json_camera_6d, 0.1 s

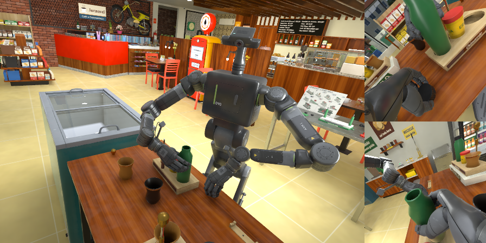R 14 189 1015, 76 43 49, 34 38 -86, 58, tips 16 12 125, 21 84 125, 3 86 125, -12 85 122, -28 81 109. L 148 324 989, -9 91 40, 93 -6 35, 41, tips 15 -18 124, 22 -74 125, 3 -75 126, -13 -67 122, -27 -69 110. Base. Camera 703, 10 -92 -38
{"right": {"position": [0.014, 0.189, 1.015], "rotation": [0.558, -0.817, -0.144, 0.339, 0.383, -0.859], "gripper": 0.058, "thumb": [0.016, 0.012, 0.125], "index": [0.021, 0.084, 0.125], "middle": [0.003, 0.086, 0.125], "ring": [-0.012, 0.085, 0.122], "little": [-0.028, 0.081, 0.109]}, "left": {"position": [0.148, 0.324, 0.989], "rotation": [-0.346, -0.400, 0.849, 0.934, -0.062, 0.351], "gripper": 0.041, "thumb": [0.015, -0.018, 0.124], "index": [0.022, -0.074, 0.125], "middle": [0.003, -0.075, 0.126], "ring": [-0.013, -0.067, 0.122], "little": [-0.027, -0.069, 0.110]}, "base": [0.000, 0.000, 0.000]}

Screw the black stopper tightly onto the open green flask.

{"right": {"position": [0.014, 0.189, 1.015], "rotation": [0.558, -0.817, -0.146, 0.339, 0.385, -0.858], "gripper": 0.043, "thumb": [0.018, 0.048, 0.116], "index": [0.020, 0.065, 0.123], "middle": [0.004, 0.074, 0.123], "ring": [-0.011, 0.079, 0.122], "little": [-0.028, 0.081, 0.109]}, "left": {"position": [0.153, 0.284, 0.967], "rotation": [-0.397, -0.443, 0.804, 0.917, -0.161, 0.364], "gripper": 0.026, "thumb": [0.017, -0.052, 0.113], "index": [0.020, -0.052, 0.120], "middle": [0.004, -0.061, 0.122], "ring": [-0.013, -0.066, 0.122], "little": [-0.027, -0.068, 0.110]}, "base": [0.000, 0.000, 0.000]}
